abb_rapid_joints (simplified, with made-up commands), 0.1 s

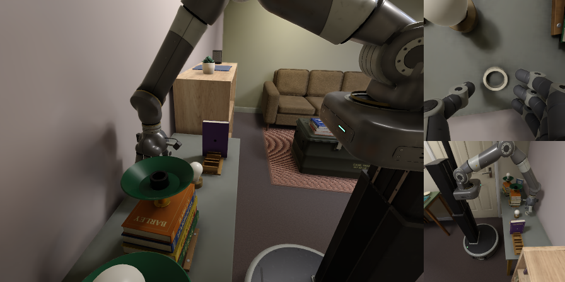R joints 5 61 3 86 -15 39 -87, 670 -27 59, 1 0 -100, 21 98 1, 68, tips 0 -47 176, 30 44 178, 0 45 178, -30 44 178. Torso joints 902. Base. Camera 385 532 510, 13 -88 -46, -99 -16 2
MoveAbsJ [5.1,60.5,3.5,85.5,-15.1,39.1,-87.2], v10, fine, tool0;
g_MoveTo 68.2;
Set_thumb [0.0,-46.7,175.9];
Set_index [30.3,44.4,178.2];
Set_middle [0.0,44.7,177.9];
Set_ring [-30.3,44.4,178.1];
Set_torso [902.0];
Set_base [0.0,0.0,0.0];

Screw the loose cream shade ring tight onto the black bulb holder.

MoveAbsJ [5.1,61.2,3.5,85.2,-15.1,38.8,-87.1], v30, fine, tool0;
g_MoveTo 69.2;
Set_thumb [0.0,-47.5,175.8];
Set_index [30.3,44.7,178.2];
Set_middle [0.0,45.1,177.9];
Set_ring [-30.3,44.8,178.1];
